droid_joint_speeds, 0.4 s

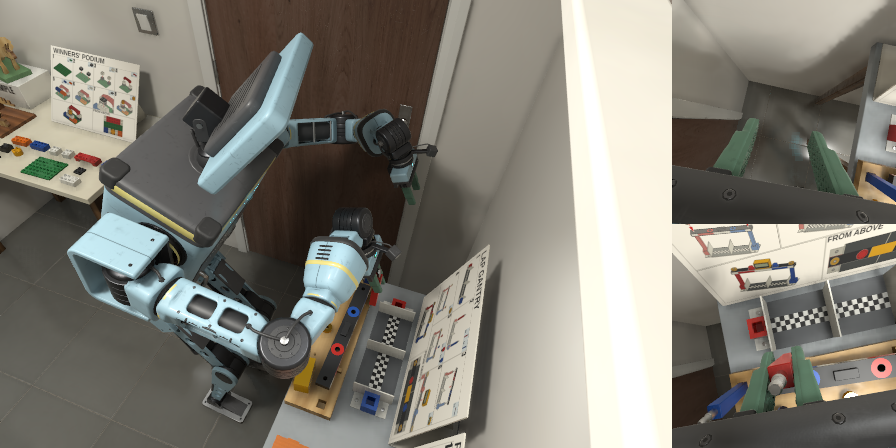R joints 109 9 -79 100 -121 101 85, 511 28 167, 40 -1 -92, -1 -100 1, 17. L joints 84 55 -37 117 -119 106 42, 526 342 213, 41 8 -91, 1 -100 -8, 52. Torso joints 397. Base. Camera 581 -594 1030, -20 66 -73, 94 33 4

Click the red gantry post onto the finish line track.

[0.00, -0.37, -0.08, -0.83, -0.10, -0.31, -0.35, 1.00, 0.00, 0.00, 0.00, 0.00, 0.00, 0.00, 0.00, 0.52, 0.000, 0.000, 0.000, 0.000]
